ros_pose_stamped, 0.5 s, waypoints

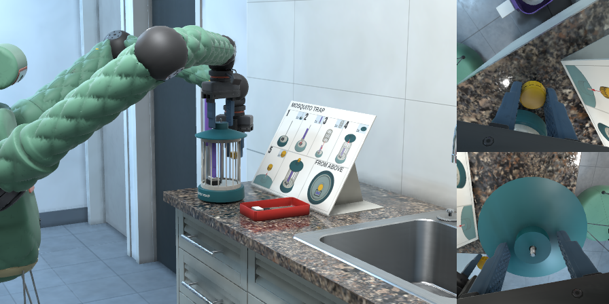R 698 -73 228, 0 0 -100, -89 -46 0, 60. L 783 70 108, 0 0 -100, 85 -53 0, 29. Base. Camera 127 -2059 524, 28 94 -18, 96 -29 0
right_pose: {position: {x: 0.6980, y: -0.0726, z: 0.2282}, orientation: {x: 0.856, y: -0.517, z: -0.001, w: 0.001}}
right_gripper: {position: 0.0602}
left_pose: {position: {x: 0.7829, y: 0.0703, z: 0.1080}, orientation: {x: 0.874, y: 0.487, z: -0.002, w: 0.001}}
left_gripper: {position: 0.0289}
base: {forward: 0.0000, left: 0.0000, turn_left: 0.000}

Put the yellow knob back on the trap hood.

right_pose: {position: {x: 0.6670, y: -0.1249, z: 0.2880}, orientation: {x: 0.856, y: -0.517, z: -0.001, w: 0.001}}
left_pose: {position: {x: 0.7740, y: 0.0567, z: 0.1649}, orientation: {x: 0.863, y: 0.506, z: -0.002, w: 0.000}}
left_gripper: {position: 0.0193}
